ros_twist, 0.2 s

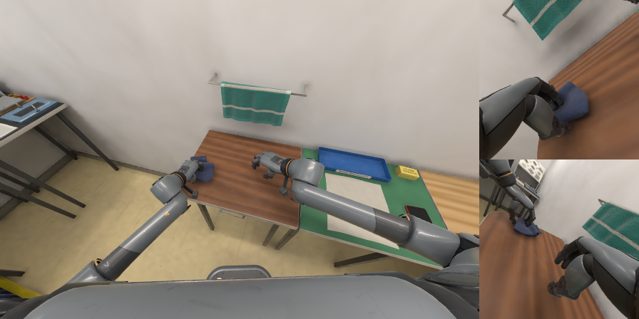R 500 -102 893, 24 19 -95, 72 62 31, 39, tips 17 19 124, 26 75 125, 6 75 125, -15 75 121. L 533 178 825, 31 -7 -95, -92 23 -32, 35, tips 17 -20 123, 26 -73 125, 6 -71 125, -15 -70 121. Base. Head -2 52. Camera 125 -2 1442, 62 -2 -78, -3 -100 0

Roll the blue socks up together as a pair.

right_twist: {linear: {x: 0.000, y: 0.000, z: 0.000}, angular: {x: 0.00, y: 0.00, z: 0.00}}
right_gripper: {position: 0.039}
right_thumb: {thumb_x: 0.000, thumb_y: 0.000, thumb_z: 0.000}
right_index: {index_x: 0.000, index_y: 0.000, index_z: 0.000}
right_middle: {middle_x: 0.000, middle_y: 0.000, middle_z: 0.000}
right_ring: {ring_x: 0.000, ring_y: 0.000, ring_z: 0.000}
left_twist: {linear: {x: 0.010, y: -0.003, z: -0.003}, angular: {x: 0.00, y: 0.00, z: 0.00}}
left_gripper: {position: 0.027}
left_thumb: {thumb_x: 0.000, thumb_y: -0.013, thumb_z: 0.000}
left_index: {index_x: -0.001, index_y: 0.010, index_z: 0.000}
left_middle: {middle_x: 0.000, middle_y: 0.014, middle_z: -0.002}
left_ring: {ring_x: 0.002, ring_y: 0.018, ring_z: 0.000}
cmd_vel: {linear: {x: 0.000, y: 0.000}, angular: {z: 0.00}}
head: {pan: 0.00, tilt: 0.00}
